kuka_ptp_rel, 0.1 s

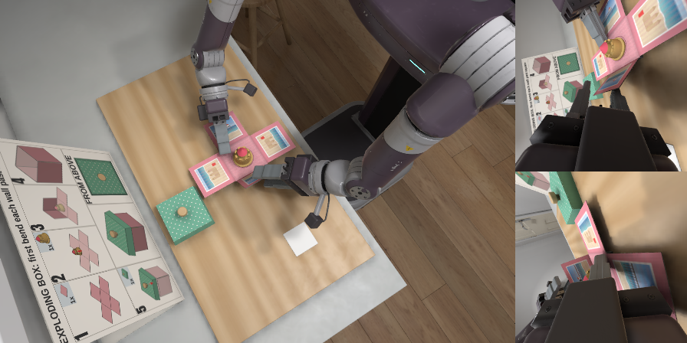R joints 8 55 48 55 -91 -53 118, 545 -79 820, 34 76 -56, -22 -51 -83, 0. L joints 1 26 68 70 -60 -47 -73, 520 55 885, 56 -63 -55, -36 41 -84, 39. Torso joints 736. Base. Camera 678 256 1622, -19 -28 -94, -82 57 0

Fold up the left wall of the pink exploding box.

L: PTP_REL {A1 -2.58, A2 -1.15, A3 0.13, A4 0.39, A5 2.36, A6 1.01, A7 0.14}
L: GRIP(38.4)
